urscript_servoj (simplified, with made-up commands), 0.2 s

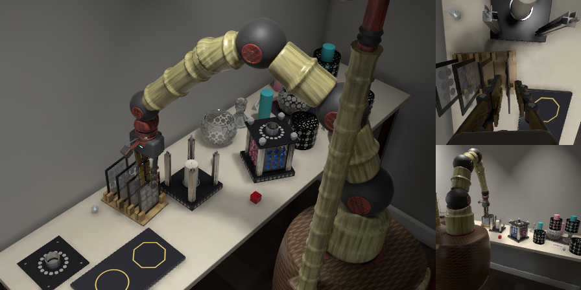R joints -33 26 27 85 0 42 100, 544 333 897, -1 0 -100, -92 -40 1, 24. Torso joints 222. Base. Camera -546 820 2056, 63 -42 -65, -52 -85 5
servoj([-0.5740, 0.4481, 0.4702, 1.4886, 0.0002, 0.7365, 1.7366])
rq_move(210)
set_torso([0.222])
set_base([0.000, 0.000, 0.0000])

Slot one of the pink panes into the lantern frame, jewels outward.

servoj([-0.5788, 0.4457, 0.4728, 1.4924, -0.0117, 0.7287, 1.7485])
rq_move(255)
